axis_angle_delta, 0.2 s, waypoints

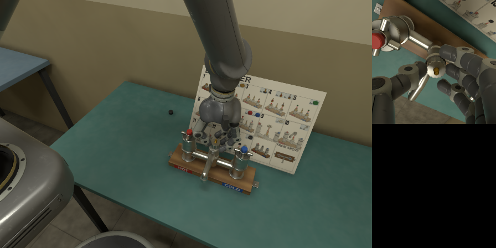R 502 -235 158, 1 0 -100, 58 -81 0, 26, tips 0 -22 175, 30 16 176, 0 27 179, -30 17 177. Camera 72 -367 661, 63 34 -70, 49 -87 1

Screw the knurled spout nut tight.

position: 0.1 0.1 -0.2; rotation: -0.01 0.00 -1.00 51.8; gripper: 1.1; thumb: 0.0 0.6 -0.2; index: 0.0 0.0 0.1; middle: 0.0 -1.0 -0.2; ring: 0.0 0.0 -0.1
